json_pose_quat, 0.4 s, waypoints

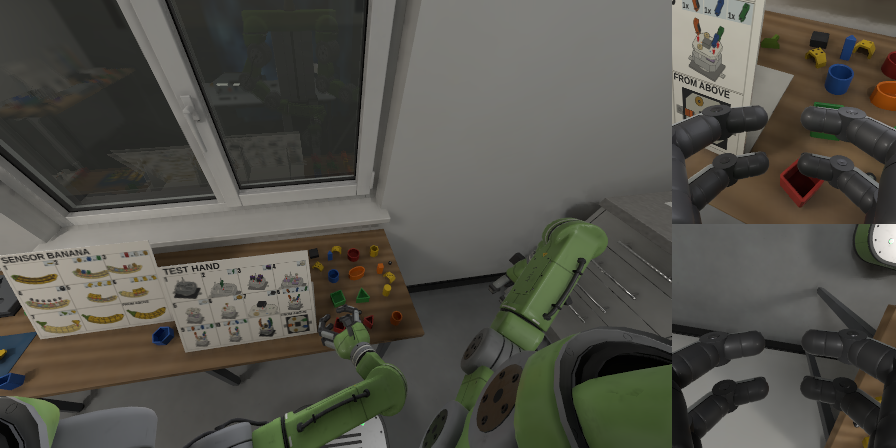R 362 -529 189, 0 1 -100, -25 97 0, 23, tips 18 -19 131, 18 19 130, -18 19 130, -18 -19 130. L 376 -28 116, 80 37 -47, 42 -91 -1, 20, tips 19 18 131, 18 -18 130, -18 -18 130, -18 18 130. Base. Camera 112 -12 802, 68 -7 -73, -10 -100 0
{"right": {"position": [0.362, -0.529, 0.189], "rotation": [0.001, -0.128, 0.992, 0.002], "gripper": 0.023, "thumb": [0.018, -0.019, 0.131], "index": [0.018, 0.019, 0.130], "middle": [-0.018, 0.019, 0.130], "ring": [-0.018, -0.019, 0.130]}, "left": {"position": [0.376, -0.028, 0.116], "rotation": [0.113, -0.838, -0.181, -0.502], "gripper": 0.020, "thumb": [0.019, 0.018, 0.131], "index": [0.018, -0.018, 0.130], "middle": [-0.018, -0.018, 0.130], "ring": [-0.018, 0.018, 0.130]}, "base": [0.000, 0.000, 0.000]}

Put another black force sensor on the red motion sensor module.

{"right": {"position": [0.362, -0.529, 0.190], "ring": [-0.018, -0.020, 0.130]}, "left": {"position": [0.375, -0.028, 0.117], "index": [0.018, -0.019, 0.130], "ring": [-0.018, 0.019, 0.131]}, "base": [0.002, -0.057, -0.001]}
